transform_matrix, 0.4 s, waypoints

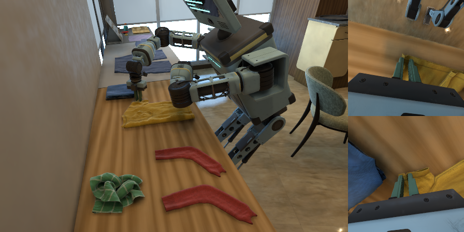R 569 -207 814, 0 0 -100, -85 52 0, 13. L 302 -111 814, 0 -1 -100, -1 100 -1, 13. Base. Camera 583 987 1445, -16 -82 -55, -98 21 -4
right matrix: -0.525 -0.851 -0.002 0.569 -0.851 0.525 -0.001 -0.207 0.002 0.001 -1.000 0.814; gripper: 0.013
left matrix: -1.000 -0.009 -0.002 0.302 -0.009 1.000 -0.011 -0.111 0.002 -0.011 -1.000 0.814; gripper: 0.013
base: 0.000 0.000 0.000

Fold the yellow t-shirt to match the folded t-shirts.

right matrix: -0.525 -0.851 -0.002 0.575 -0.851 0.525 0.001 -0.212 0.000 0.002 -1.000 0.810; gripper: 0.003
left matrix: -1.000 -0.018 0.000 0.301 -0.018 1.000 -0.010 -0.105 0.000 -0.010 -1.000 0.811; gripper: 0.004
